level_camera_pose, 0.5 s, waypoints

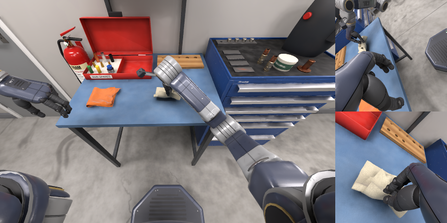R 5 426 459, 1 100 5, 14 -5 99, 0, tips 15 35 126, 23 48 125, 5 49 125, -10 43 56, -22 42 51. L -390 339 254, 0 100 0, -100 0 -8, 65, tips 15 -7 124, 24 -86 125, 7 -87 125, -10 -41 66, -21 -39 59. Base. Head 0 52. Camera 1340, 0 79 61, 100 0 0
R501606365501600505514495599000t500500500i500500500m500500500r500500500l500500500 L402585314500600500400500492065t500500500i500500500m500500500r500500500l500500500 B500500500 E500500

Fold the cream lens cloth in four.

R502601367t504535484i495485493m500487492l501499501 L402585313500600500400500492064t500499501m500501501
